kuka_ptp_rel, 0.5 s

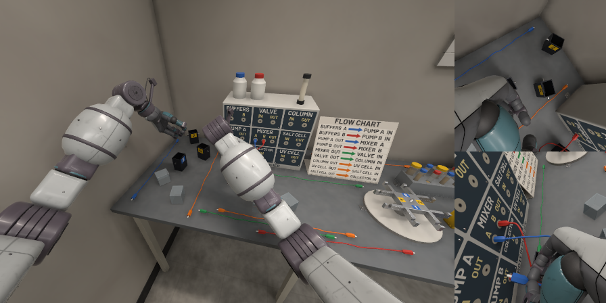R joints 71 5 -32 91 -10 -112 152, 881 -91 958, 76 12 -64, -27 -84 -48, 0, tips 25 49 133, 28 66 135, 9 54 89. L joints 86 29 -32 78 69 -92 97, 890 135 1056, -6 -88 -47, -50 -38 78, 7, tips 24 -39 134, 26 -78 135, 8 -55 92. Torso joints 442. Base. Camera 222 -6 1414, 81 -6 -58, -7 -100 0

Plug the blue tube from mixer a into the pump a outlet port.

R: PTP_REL {A1 2.53, A2 -2.42, A3 2.50, A4 -8.85, A5 -1.89, A6 3.62, A7 3.97}
L: PTP_REL {A1 -0.02, A2 0.01, A3 0.01, A4 0.05, A5 0.00, A6 0.00, A7 0.02}
L: GRIP(7.1)
